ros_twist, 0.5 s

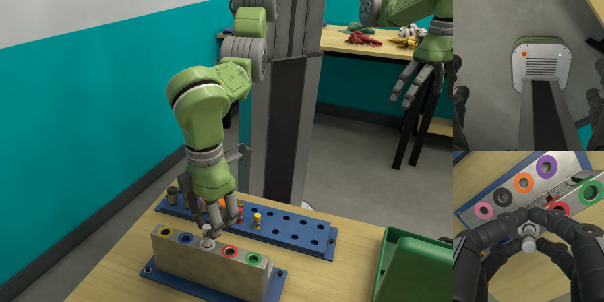R 461 -477 158, -2 8 -100, 97 23 0, 0, tips 18 -6 146, 18 7 146, -18 14 146, -18 -14 146. L 375 102 283, 0 0 -100, 0 -100 0, 126, tips 18 74 147, 18 -74 147, -18 -74 147, -18 74 147. Base. Camera 904 -634 595, -79 33 -51, 39 92 -1

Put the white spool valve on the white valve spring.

right_twist: {linear: {x: 0.000, y: -0.001, z: -0.052}, angular: {x: 0.00, y: 0.00, z: 0.00}}
right_gripper: {position: 0.000}
right_thumb: {thumb_x: 0.000, thumb_y: 0.000, thumb_z: 0.000}
right_index: {index_x: 0.000, index_y: 0.000, index_z: 0.000}
right_middle: {middle_x: 0.000, middle_y: 0.000, middle_z: 0.000}
right_ring: {ring_x: 0.000, ring_y: 0.000, ring_z: 0.000}
left_twist: {linear: {x: 0.000, y: 0.000, z: 0.000}, angular: {x: 0.00, y: 0.00, z: 0.00}}
left_gripper: {position: 0.126}
left_thumb: {thumb_x: 0.000, thumb_y: 0.000, thumb_z: 0.000}
left_index: {index_x: 0.000, index_y: 0.000, index_z: 0.000}
left_middle: {middle_x: 0.000, middle_y: 0.000, middle_z: 0.000}
left_ring: {ring_x: 0.000, ring_y: 0.000, ring_z: 0.000}
cmd_vel: {linear: {x: 0.000, y: 0.000}, angular: {z: 0.000}}
